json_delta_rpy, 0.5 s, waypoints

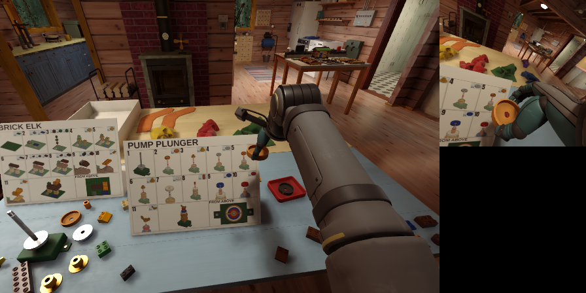R 433 11 1066, 16 27 -95, 86 -51 0, 49, tips 13 8 104, 20 70 105, 5 70 106. Base. Head -5 34. Camera 28 149 1357, 83 -7 -56, -9 -100 0

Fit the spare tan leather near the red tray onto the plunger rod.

{"arm": {"position": {"x": -0.4, "y": 1.6, "z": 0.2}, "rotation": {"roll": -0.1, "pitch": 0.0, "yaw": 0.0}, "grip": 0.43, "thumb": {"thumb_x": 0.6, "thumb_y": 9.9, "thumb_z": -0.7}, "index": {"index_x": -0.1, "index_y": -4.7, "index_z": -0.9}, "middle": {"middle_x": -0.1, "middle_y": -5.9, "middle_z": -1.5}}, "base": {"forward": -24.4, "left": 121.7, "turn_left": 0.2}, "head": {"pan": 0.1, "tilt": -0.1}}
